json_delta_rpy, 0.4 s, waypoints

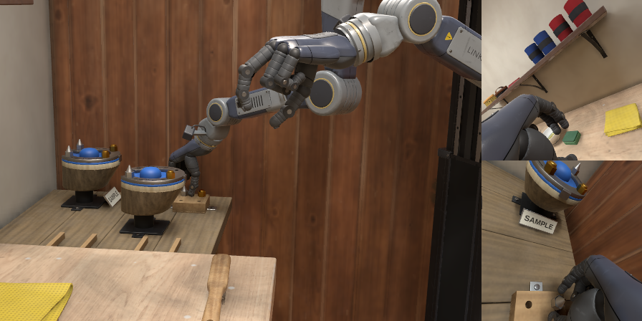R 303 -567 40, -1 -1 -100, 51 -86 0, 15, tips 15 26 124, 16 69 125, 6 43 74, -10 40 66, -21 39 59. L 453 169 361, 50 -7 -87, -86 7 -50, 36, tips 15 -21 125, 24 -72 125, 6 -72 125, -10 -40 66, -21 -39 59. Base. Camera 847 976 501, -40 -89 -23, -91 41 2

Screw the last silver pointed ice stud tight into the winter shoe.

{"right": {"position": {"x": 0.1, "y": 0.2, "z": -0.1}, "grip": 0.09, "thumb": {"thumb_x": 1.0, "thumb_y": 4.0, "thumb_z": 0.0}, "index": {"index_x": -1.0, "index_y": -4.7, "index_z": 0.1}, "middle": {"middle_x": -0.3, "middle_y": 0.5, "middle_z": 0.0}, "ring": {"ring_x": -0.1, "ring_y": 0.1, "ring_z": -0.4}, "little": {"little_x": 0.5, "little_y": -0.1, "little_z": -0.3}}, "left": {"position": {"x": 0.1, "y": -0.1, "z": 0.0}, "thumb": {"thumb_x": 0.1, "thumb_y": 0.0, "thumb_z": 0.0}, "index": {"index_x": 0.0, "index_y": 0.1, "index_z": 0.0}, "middle": {"middle_x": 0.0, "middle_y": 0.1, "middle_z": 0.0}, "ring": {"ring_x": 0.0, "ring_y": -0.1, "ring_z": -0.7}, "little": {"little_x": 0.2, "little_y": 0.1, "little_z": 0.0}}, "base": {"forward": -0.1, "left": -0.1, "turn_left": 0.0}}
